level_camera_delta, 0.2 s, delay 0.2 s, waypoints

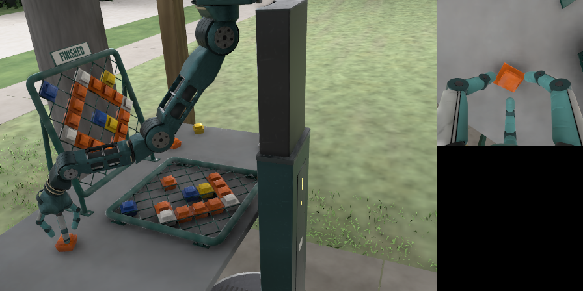R -531 744 1001, 0 100 1, 100 0 0, 59, tips 0 -38 152, 33 19 152, -33 19 152. Base. Camera 803, -3 43 90, 100 7 0

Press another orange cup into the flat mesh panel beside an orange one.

R504520500500500500465t500514499i486492499m513492499 B500500500
